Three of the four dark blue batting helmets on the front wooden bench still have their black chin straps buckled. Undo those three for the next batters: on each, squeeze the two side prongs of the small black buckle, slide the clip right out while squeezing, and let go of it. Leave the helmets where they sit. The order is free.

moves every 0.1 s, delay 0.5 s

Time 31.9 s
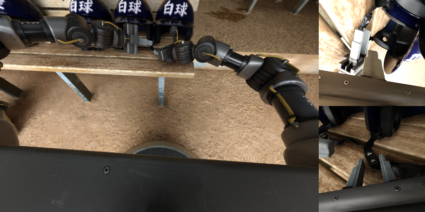C558 R495597397449544574583500556032e590571322 L487581389581540544509418557000e382538322 E504559

R500499500500494500500
R500499500
hold
hold
R500500500500500501468
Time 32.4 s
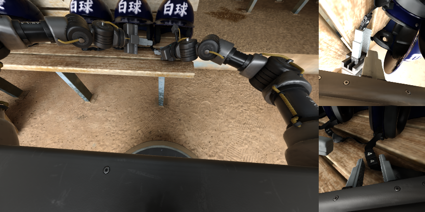C558 R495597398439544566573500568032e593570321 L487581389581540544509418557000e382538322 E504559

hold
R500500500500500500500
hold
hold
hold
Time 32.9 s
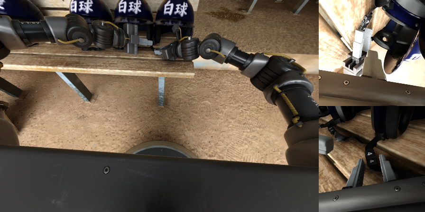C558 R495597398437544565572500570032e593570321 L487581389581540544509418557000e382538322 E504559

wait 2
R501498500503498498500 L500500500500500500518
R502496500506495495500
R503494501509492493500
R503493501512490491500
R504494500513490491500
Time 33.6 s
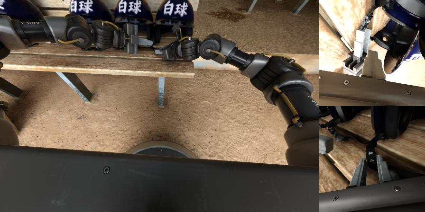C558 R495597398437544564572500570022e593570321 L487581389581540544509418557000e382538322 E504559

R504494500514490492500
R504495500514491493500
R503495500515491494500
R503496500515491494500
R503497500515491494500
